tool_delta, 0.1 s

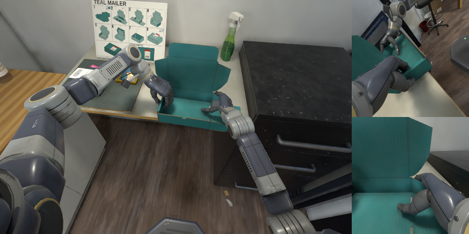R 150 556 510, -49 71 50, 46 -27 85, 65, tips 28 8 124, 21 89 125, 4 87 125, -12 83 122, -27 87 110. L -60 543 493, 2 100 -1, -95 2 30, 4, tips 15 -40 123, 22 -59 125, 4 -58 123, -12 -58 120, -28 -58 109. Base. Head 8 52. Camera 1475, 0 79 62, 100 0 0

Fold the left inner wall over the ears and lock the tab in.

R493498507500498499502t487498500i500499500m500500500l499503499 L500501505489500500497t502478490i498519492m500505498r500501500l500501500 B500500500 E500500
